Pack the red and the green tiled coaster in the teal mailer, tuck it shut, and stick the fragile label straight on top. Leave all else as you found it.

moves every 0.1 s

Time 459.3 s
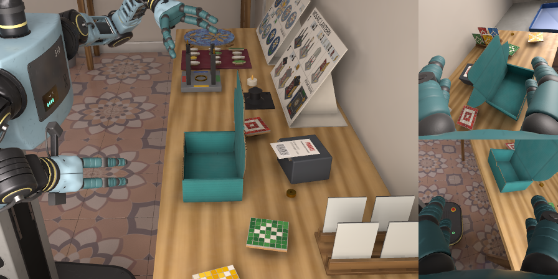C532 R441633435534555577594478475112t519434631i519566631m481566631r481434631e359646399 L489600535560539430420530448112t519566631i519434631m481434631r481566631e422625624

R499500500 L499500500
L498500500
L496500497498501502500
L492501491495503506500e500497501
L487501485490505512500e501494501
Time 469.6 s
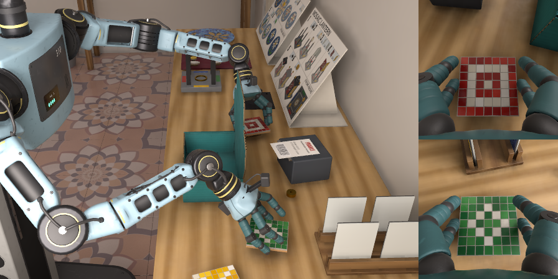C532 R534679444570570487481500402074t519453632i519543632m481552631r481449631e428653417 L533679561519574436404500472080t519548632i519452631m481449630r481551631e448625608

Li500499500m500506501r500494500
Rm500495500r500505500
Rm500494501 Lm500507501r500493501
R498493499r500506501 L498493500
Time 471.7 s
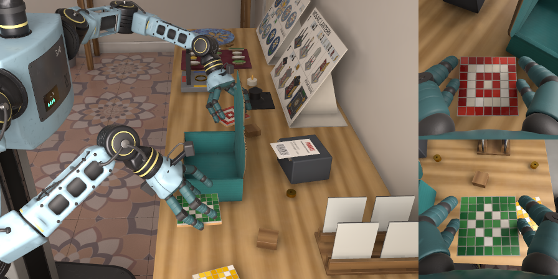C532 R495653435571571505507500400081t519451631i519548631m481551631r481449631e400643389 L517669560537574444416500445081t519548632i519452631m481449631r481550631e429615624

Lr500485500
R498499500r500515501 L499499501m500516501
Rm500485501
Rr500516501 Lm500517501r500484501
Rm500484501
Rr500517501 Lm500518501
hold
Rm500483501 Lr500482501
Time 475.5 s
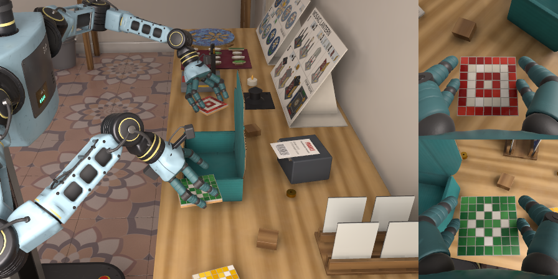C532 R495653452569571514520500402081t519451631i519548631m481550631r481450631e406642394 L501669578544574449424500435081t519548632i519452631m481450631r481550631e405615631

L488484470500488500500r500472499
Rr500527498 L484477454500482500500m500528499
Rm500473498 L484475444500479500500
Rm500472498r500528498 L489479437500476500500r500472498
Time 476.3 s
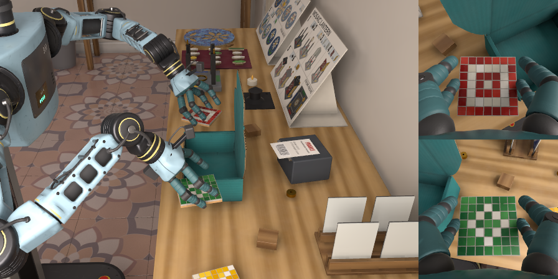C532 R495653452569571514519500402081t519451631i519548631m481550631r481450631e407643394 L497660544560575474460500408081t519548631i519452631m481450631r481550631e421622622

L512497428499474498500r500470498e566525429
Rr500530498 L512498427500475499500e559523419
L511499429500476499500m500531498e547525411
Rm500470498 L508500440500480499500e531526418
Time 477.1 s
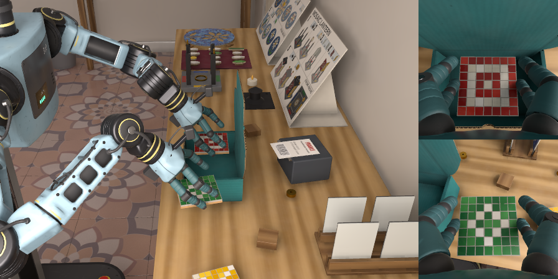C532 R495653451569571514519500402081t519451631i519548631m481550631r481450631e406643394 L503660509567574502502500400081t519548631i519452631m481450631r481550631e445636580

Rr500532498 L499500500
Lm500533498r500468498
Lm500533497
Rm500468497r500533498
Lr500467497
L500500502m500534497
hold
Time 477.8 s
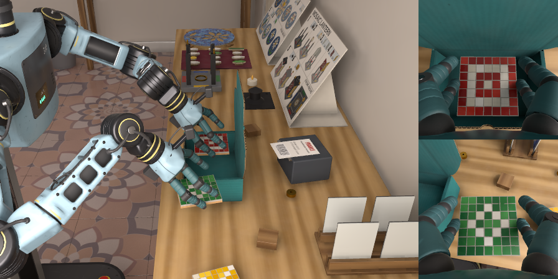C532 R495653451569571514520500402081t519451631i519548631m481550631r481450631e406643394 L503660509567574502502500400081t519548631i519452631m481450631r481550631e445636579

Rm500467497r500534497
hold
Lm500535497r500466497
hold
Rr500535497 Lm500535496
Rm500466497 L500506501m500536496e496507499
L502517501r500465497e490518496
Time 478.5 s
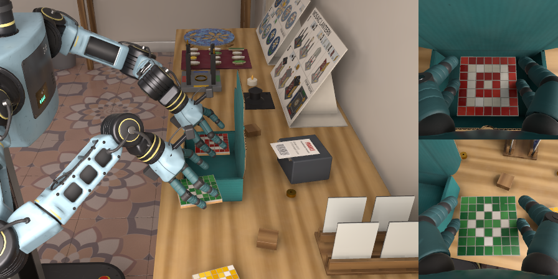C532 R495653451569571514520500402081t519451631i519548631m481550631r481450631e406643394 L504660509567574502502500400081t519548631i519452631m481450631r481550631e445636579

Rr500536497 L504530501e483529493
L506540502e479534491
Rm500465497 L506543502m500537496e479531492
L504541502e481526493
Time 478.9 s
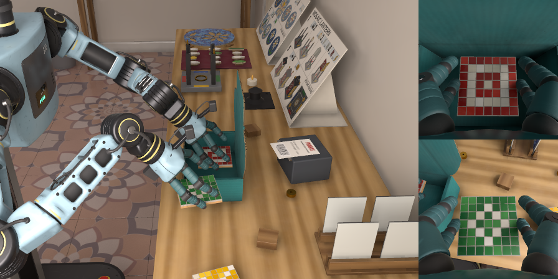C532 R495653451569571514520500402081t519451631i519548631m481550631r481450631e406642394 L506672509566575502502500400081t519548631i519452631m481450631r481550631e439646577

L502534501r500464497e484520494
Rr500537496 L501525501r500464497e487516495
Rm500464496 L500516501t500513500i500487500m500525503r500476503e490511496
Lt500517500i500482500m500518507r500483507
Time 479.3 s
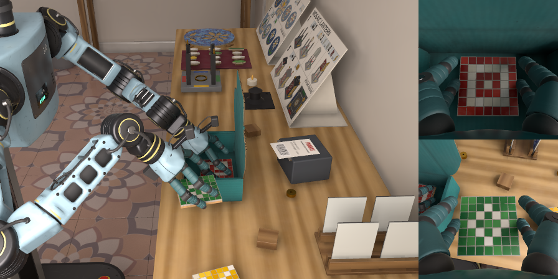C532 R495653451569571514520500402081t519451631i519548631m481550631r481450631e406643394 L507682509567575502502500400085t519551632i519450632m481450631r481550631e434652575

Lt500515499m500515507r500486507
Rr500538496 Lm500512505r500489505
Rm500463496 Lm500509503r500492503
Lt500501500m500506502r500495502
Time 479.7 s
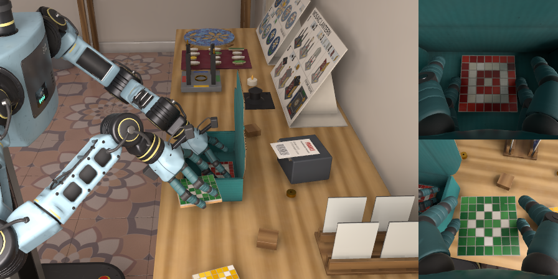C532 R495653451569571514520500402081t519451631i519548631m481550631r481450631e406642394 L507682509567574501502500400112t519566631i519434631m481449636r481551636e433652575

Lm500503501r500498501
Rr500539496 Lm500500501r500501500
Lm500498499r500503499
Rm500462496 Lm500495498r500506498
Lm500493497r500508497
Lm500490496r500510496
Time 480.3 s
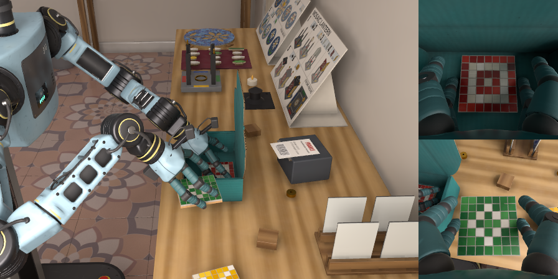C532 R495653451569571514520500402081t519451631i519548631m481550631r481450631e406643394 L507682509567574501502500400112t519566631i519434631m481443635r481557635e433652575

Rr500540495 Lm500490496r500510496
Rm500461495 Lr500508497
L498495501r500505498
L497483501m500498499
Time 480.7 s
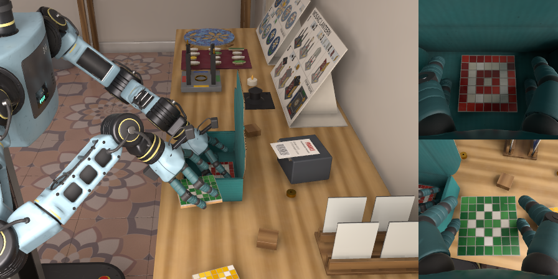C532 R495653451569571514520500402081t519451631i519548631m481550631r481450631e406642394 L506682509567574502502500400112t519566631i519434631m481435632r481565632e434652575

L495467501
Rm500460495r500541495 L493452501e511489500
L492444502500501500500t500494500i500506500m500505500r500494500e513485501
R499499502 L491445508499505499500t500488500i500512500m500512500r500488500e511486509
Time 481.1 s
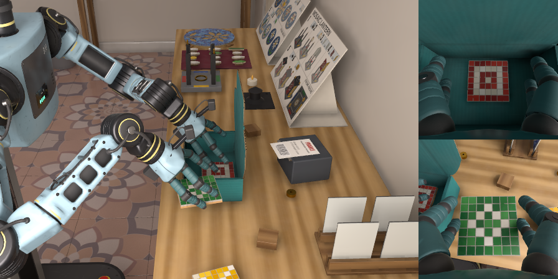C532 R495653451569571514520500402081t519451631i519548631m481550631r481450631e406643394 L505667509567574501501500400111t519563631i519436632m481437631r481563631e436650575

R499500505 L490451515499509499500t500488500e505488519
R501502519500502500500 L488460524499515499500t500489500i500511500m500511500r500489500e498491534
R504503535500503500500m500459494r500542494 L487468531499520499500t500489500i500510500m500511500r500489500
R506505552500505500500 L486473535498523498500t500489500i500511500m500511500r500489500
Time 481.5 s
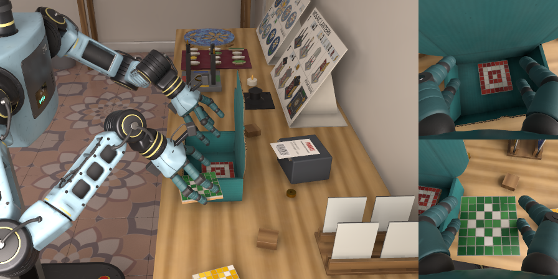C532 R496654458570571513517500402081t519451631i519548631m481550631r481450631e410645397 L501654516567573488484498401082t519548631i519450632m481450632r481550632e436646584

R508506564500505500500 L487475537498524498500t500489500i500510500m500511500r500489500
R507506570500506500500 L488476538498525498500t500489500i500510500m500511500r500489500
R507506573500506499500m500458494e541515563 L490478538498525498500t500489500i500510500m500511500r500489500
R507506573500506499500 L493479539498525498500t500488500i500511500m500511500r500489500
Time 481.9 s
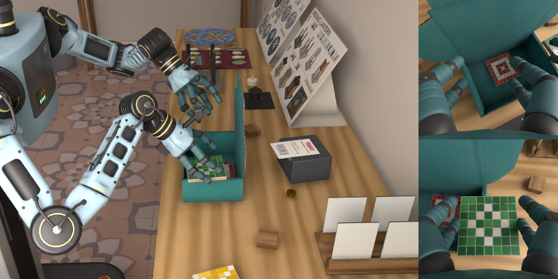C532 R499657480570571507510500401081t519451631i519548631m481550631r481450631e424653416 L498646528562571468457497410057t519534631i519461632m481463632r481537632e429643602

R507506573500505499500 L496481539498525498500t500488500i500511500m500511500r500489500
R507506571500505500500 L500482540498525498500t500495500i500512500m500512500r500488500
R506506567500505500500r500543494e521496561 L503484541498525498500t500494499i500511499m500506499r500495499
R504505551m500457494 L506485542498525498500i500506499m500506499r500494499
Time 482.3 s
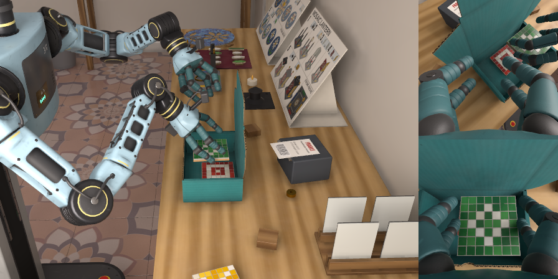C532 R502659503570571502504500400081t519451631i519548631m481550631r481450631e434654438 L498641541552569450433497426035t519525631i519474631m481474631r481527631e420638614

R502503533500502499500 L508487542498525498500t500498499
R501502516 L510489541498525497500t500494499i500508498m500510498r500489498
L512491538498524497500t500498500i500504499m500503499r500497499
L515495533497525497500t500493498i500511497m500510497r500490497
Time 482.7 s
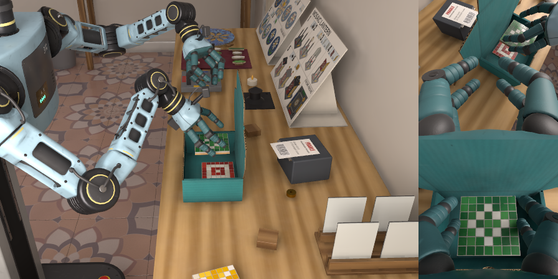C532 R503660509571571501503499400081t519451631i519548631m481550631r481450631e436653445 L501638555538567436415497447025t519521630i519479630m481480630r481520630e417634619

L518500526497525498500t500502501i500498501m500497501r500503501
Rm500456494 L522507517498525498500t500503501
L525513508498524497500
L529519500499524497500
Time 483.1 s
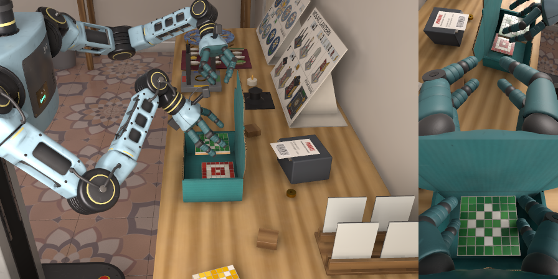C532 R503660509571571502503499400081t519451631i519548631m481550631r481450631e436653445 L509641561519564425404498474029t519523631i519478631m481478631r481522631e426633613

L530523494499524497500
L525521492500520498500
L519517492500515498500
hold
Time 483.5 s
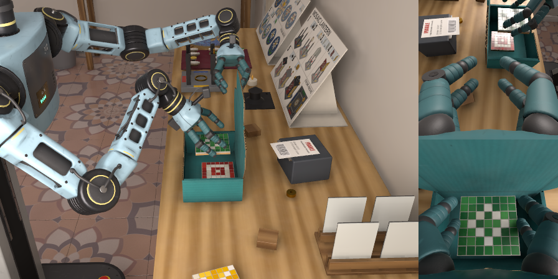C532 R503660509571571502503500400081t519451631i519548631m481550631r481450631e436653445 L517647559503562422400499496030t519523631i519477631m481477631r481523631e439628601

L504505497501504499500
hold
hold
hold
R499499499
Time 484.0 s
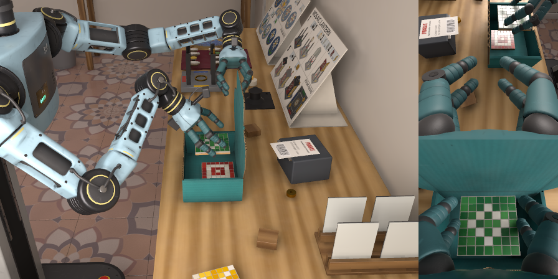C532 R503660509571571502503500400081t519451631i519548631m481550631r481450631e436653445 L518648558502563422400500498030t519523631i519477631m481477631r481523631e441627599

hold
L498498498
L498498497
hold
hold
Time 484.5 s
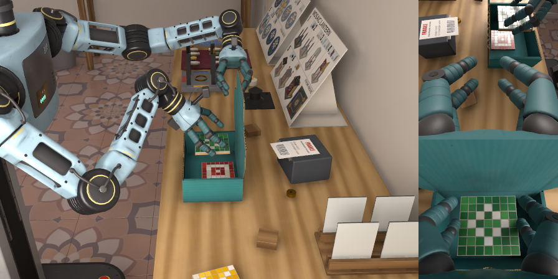C532 R503660509571571502503500400081t519451631i519548631m481550631r481450631e436653445 L518648558502563422400500498030t519523631i519477631m481477631r481523631e441627599

L498499498
hold
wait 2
R501511499
R503524499501501500500
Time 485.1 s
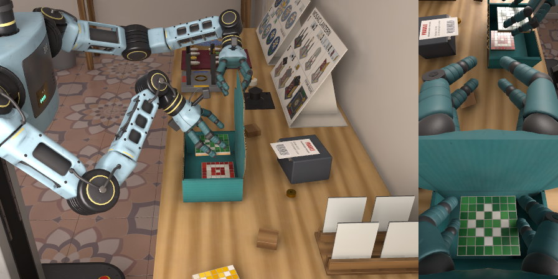C532 R504661509571571502503500400081t519451631i519548631m481550631r481450631e436653445 L518648558502563422400500498030t519523631i519477631m481477631r481523631e441627599

R505537498
R505543498e490509494
R504541498500501500500e491507495
R502535498e493506496
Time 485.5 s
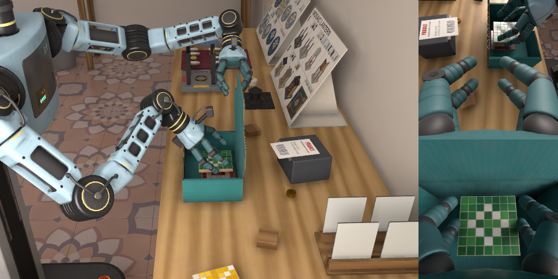C532 R506675509571571501501500400081t519451631i519548631m481550631r481450631e432656444 L518648558502563422400500498030t519523631i519477631m481477631r481523631e441627599

R501525499
R499517499t500494500i500506500m500462497r500539497
R499509499t500483500i500518500m500473505r500527505
Ri500517500m500477507r500523507
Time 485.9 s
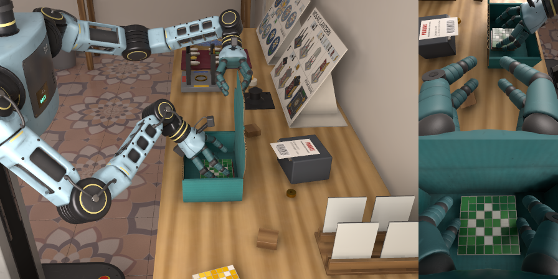C532 R506681509571571501501500400102t519440631i519558632m481550633r481450633e431658443 L518648558502563422400500498030t519523631i519477631m481477631r481523631e441627599

Rt500489500m500480507r500520507
Rm500483505r500517505
Rm500486503r500514503
Rm500489502r500511502 L500500499
Rm500492501r500508501
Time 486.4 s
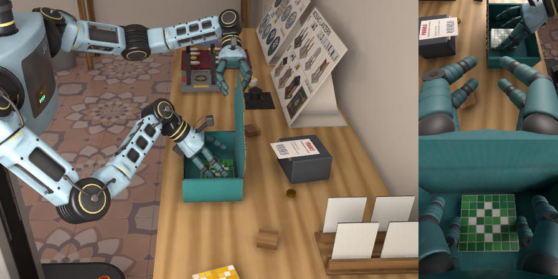C532 R506680509571571501501500400112t519434631i519566631m481551637r481449637e431658443 L518648558502563422400500498030t519523631i519477631m481477631r481523631e441627599

Rm500495500r500505500
Rm500498500r500502500
R500502499m500500499r500499499
Rm500503498r500497498
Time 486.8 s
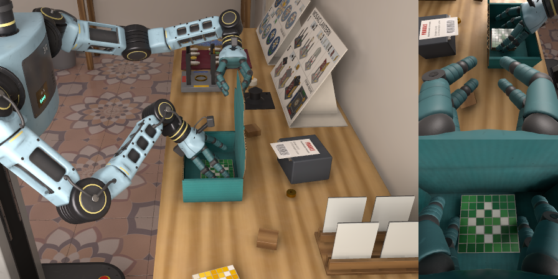C532 R506681509571571501501500400112t519434631i519566631m481553636r481447636e431658443 L518648558502563422400500498030t519523631i519477631m481477631r481523631e441627599

Rm500505498r500494498
R499499499m500507497r500493497
R499498499m500510497r500490497
R498490499m500509497r500491497
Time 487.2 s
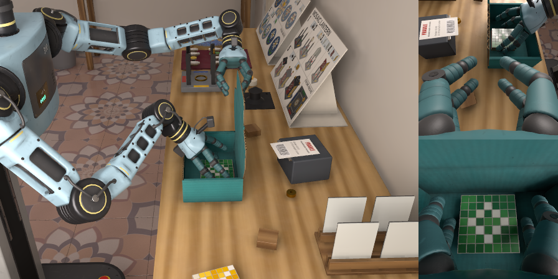C532 R506681509571571501501500400112t519434631i519566631m481561633r481439633e431658443 L518648558502563422400500498030t519523631i519477631m481477631r481523631e441627599

R496475499m500507498
R494460499
R492448497500499500500m500502499e513488502
R491446493500496500500t500512500i500488500m500489499r500511499e513487496
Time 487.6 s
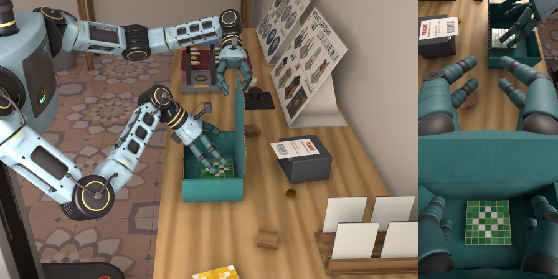C532 R504668509571571502502500400112t519434631i519566631m481565631r481435632e433656444 L518648558502563422400500498030t519523631i519477631m481477631r481523631e441627599

R491450486501491500500e510489485
R490458477501486499500t500511500i500488500m500489500r500511500e504493472
R490466469501481499500t500510499i500489499m500489499r500510499e497495460
R490471465501478499500t500511500i500489500m500488500r500511500e492494452
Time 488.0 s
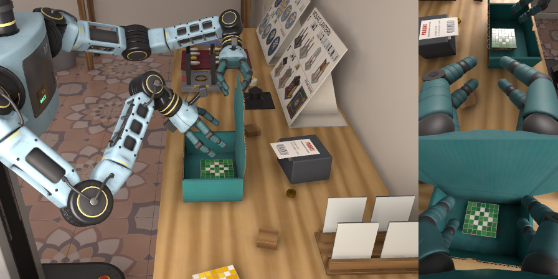C532 R501654502570570514518502402085t519450631i519551631m481551631r481449631e434653436 L518648558502563422400500498030t519523631i519477631m481477631r481523631e441627599

R490474463501476499500t500511500i500488500m500489500r500511500
R491476462501475499500t500512500i500488500m500488500r500512500
R493478461501475498500t500511500i500488500m500488500r500512500
R496479461501475498500t500511500i500488500m500488500r500512500
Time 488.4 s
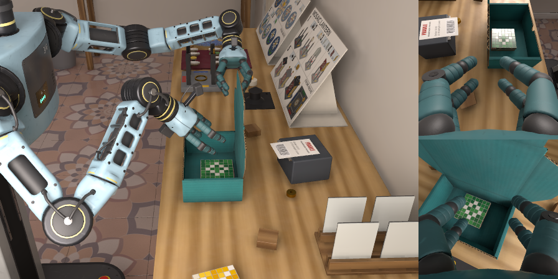C532 R498647490564569534545502411058t519464631i519537631m481537631r481462631e429651419 L518648558502563422400500498030t519523631i519477631m481477631r481523631e441627599

R498481460501475499500t500512500i500488500m500488500r500512500
R502482460502475499500t500512500i500488500m500488500r500512500
R505484459502475499500t500502499i500497499m500497499r500503499
R509485458502475498500t500507498i500489498m500489498r500511498
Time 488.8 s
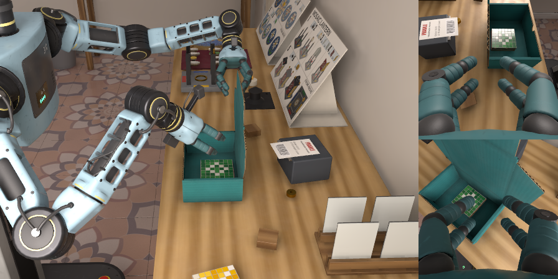C532 R499641477553568551568502427037t519474631i519527631m481527631r481472631e423646406 L518648558502563422400500498030t519523631i519477631m481477631r481523631e441627599

R511487458502475498500t500502499i500497499m500497499r500503499
R513489459502475498500t500509499i500489498m500489498r500511498
R515491460502476499500t500500501i500500501m500500501r500501501
R517494465502476498500t500503500i500493499m500493499r500507499
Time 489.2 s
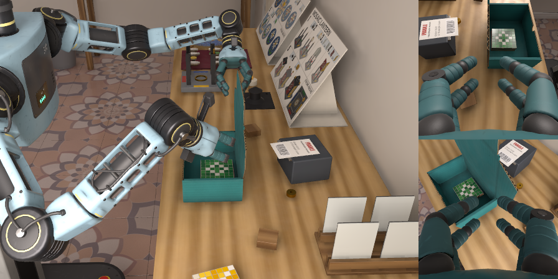C532 R503638464537566566586503449025t519479630i519520630m481520630r481479630e422641401 L518648557502563422400500498030t519523631i519477631m481477631r481523631e441627599

R520499472502475498500t500497501i500503501m500503501r500497501
R522506481502475498500i500503501m500503501
R525512491501475498500
R528518499501476498500
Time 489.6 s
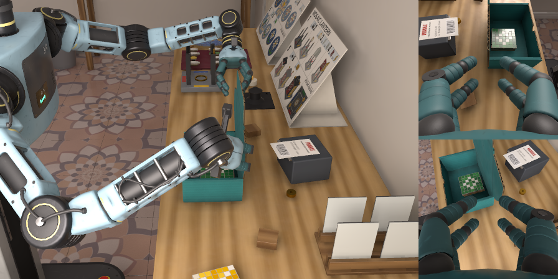C532 R511640458517563575597502476029t519477631i519522631m481522631r481477631e430637405 L518648557502563422400500498030t519523631i519477631m481477631r481523631e441627599

R530523506501476498500
R527523509500479498500
R520518509500484499500
R511511506499490499500
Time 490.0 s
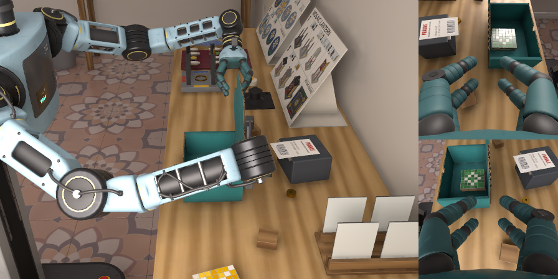C532 R519647460500562579600501499030t519477631i519523631m481523631r481477631e443631416 L518648557502563422400500498030t519523631i519477631m481477631r481523631e441627599

R504505503
hold
hold
hold
hold
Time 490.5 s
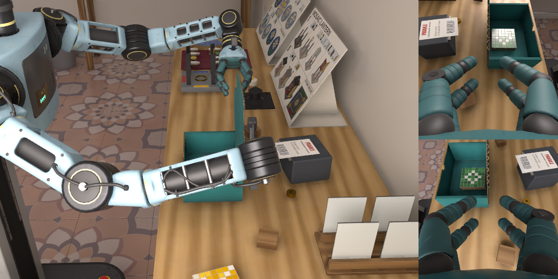C532 R520648461498563578600500502030t519477631i519523631m481523631r481477631e445629419 L518648557502563422400500498030t519523631i519477631m481477631r481523631e441627599

R499500500
R499500501 L498500499
R499502508 L499502493
R499504516500500499500t500505500i500495500m500495500r500504500 L499505486t500495500i500505500m500505500r500495500
R498508524 L500508478
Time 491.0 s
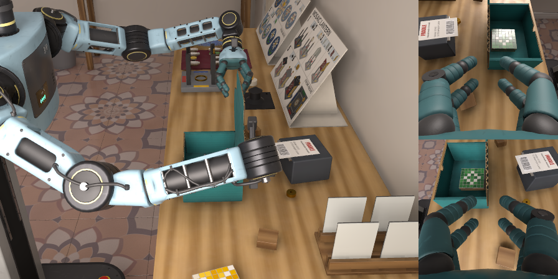C532 R520649463498563578600500502028t519478631i519522631m481522631r481477631e445629420 L518649556502563422400500498028t519522631i519478631m481478631r481522631e441628598

R498509528t500505500i500495500m500495500 L500509473t500495500
R498509527t500504500i500495500m500495500r500504500 L500509474t500495500i500505500m500505500r500495500
R498507522t500503500r500504500 L499507478t500494498i500509497m500509497r500491497
R498505515t500501500i500499500m500499500r500500501 L499505485t500498500i500503500m500503500r500497500
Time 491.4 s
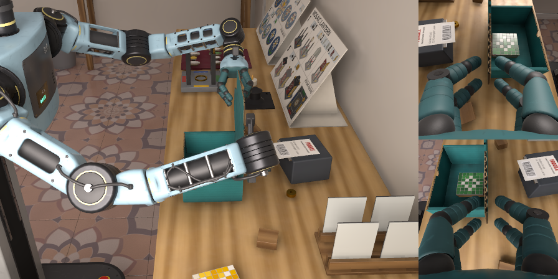C532 R520652471499563578600500502016t519484631i519516631m481516631r481482631e445632423 L518652547501563422400500498015t519515631i519484631m481484631r481516631e442630595

Rt500505499i500493498m500493498r500506499 L498502491t500493498i500510497m500510497r500490497
R498501504t500501500i500499500m500499500r500502500 Lt500502501i500498501m500498501r500502501
Rt500503499i500495498m500495498r500505498 Lt500502501
Rt500498501i500502501m500502501r500500501 Li500495502m500495502
